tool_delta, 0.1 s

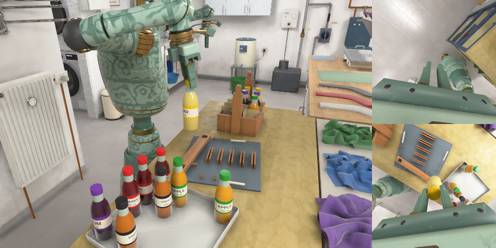R 9 226 784, 16 98 6, 39 -1 -92, 28. L 133 280 1844, 0 100 0, 9 0 -100, 16. Base. Camera 1440, -1 42 91, 100 2 0

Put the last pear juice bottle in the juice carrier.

R538456506502500492490 L500500500500500500500 B500500500
